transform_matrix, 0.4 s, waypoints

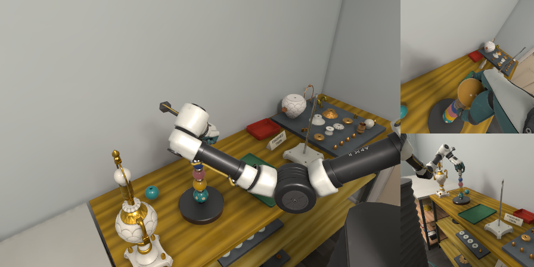R 582 -274 305, 26 -6 -96, -22 -98 0, 45, tips 15 16 124, 24 77 125, 7 77 125, -10 41 66, -22 39 60. Base. Camera 302 373 855, 31 -75 -58, -94 -34 -6
matrix: 0.942 -0.215 0.259 0.582 -0.207 -0.977 -0.059 -0.274 0.265 0.002 -0.964 0.305; gripper: 0.045; thumb: 0.015 0.016 0.124; index: 0.024 0.077 0.125; middle: 0.007 0.077 0.125; ring: -0.010 0.041 0.066; little: -0.022 0.039 0.060
base: 0.000 0.000 0.000

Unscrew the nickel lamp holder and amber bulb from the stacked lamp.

matrix: 0.899 -0.367 0.240 0.582 -0.354 -0.930 -0.096 -0.273 0.258 0.002 -0.966 0.305; little: -0.021 0.039 0.060
